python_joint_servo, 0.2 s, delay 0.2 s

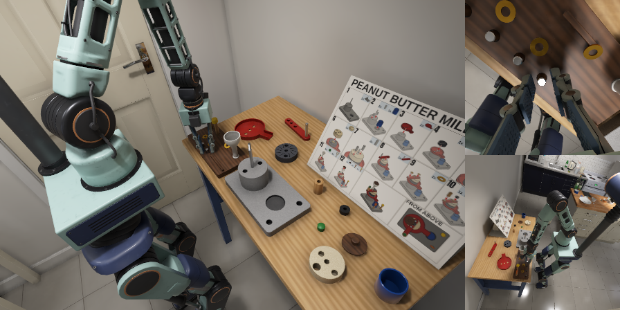R joints -16 34 5 136 -17 10 -15, 330 114 44, 0 0 -100, 79 -62 0, 26. Torso joints 410. Base. Camera 50 -575 640, 36 65 -67, 79 -59 -16
arm.servo_j([-0.286, 0.598, 0.085, 2.379, -0.293, 0.178, -0.263])
arm.gripper.move(0.026)
torso.move(0.410)
base.move(0.000, 0.000, 0.000)

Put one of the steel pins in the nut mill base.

arm.servo_j([-0.286, 0.597, 0.085, 2.379, -0.293, 0.179, -0.263])
arm.gripper.move(0.010)
